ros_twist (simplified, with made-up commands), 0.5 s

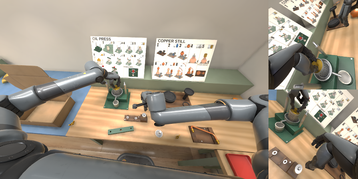R 443 -22 139, 1 0 -100, 98 18 1, 64, tips 16 6 124, 27 87 125, 6 87 125, -13 40 66. L 571 199 150, 0 -1 -100, -73 68 0, 13, tips 17 -30 124, 25 -59 125, 6 -59 125, -14 -43 56. Base. Camera 128 9 646, 65 7 -76, 12 -99 0

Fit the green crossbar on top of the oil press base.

right_twist: {linear: {x: 0.000, y: 0.000, z: 0.000}, angular: {x: 0.00, y: 0.00, z: 0.00}}
right_gripper: {position: 0.064}
right_thumb: {thumb_x: 0.000, thumb_y: 0.000, thumb_z: 0.000}
right_index: {index_x: 0.000, index_y: 0.000, index_z: 0.000}
right_middle: {middle_x: 0.000, middle_y: 0.000, middle_z: 0.000}
right_ring: {ring_x: 0.000, ring_y: 0.000, ring_z: 0.000}
left_twist: {linear: {x: 0.001, y: 0.001, z: 0.141}, angular: {x: 0.02, y: 0.00, z: 0.00}}
left_gripper: {position: 0.031}
left_thumb: {thumb_x: -0.001, thumb_y: 0.017, thumb_z: -0.001}
left_index: {index_x: 0.002, index_y: -0.020, index_z: -0.002}
left_middle: {middle_x: 0.000, middle_y: -0.020, middle_z: -0.002}
left_ring: {ring_x: 0.000, ring_y: 0.007, ring_z: 0.014}
cmd_vel: {linear: {x: 0.000, y: 0.000}, angular: {z: 0.000}}
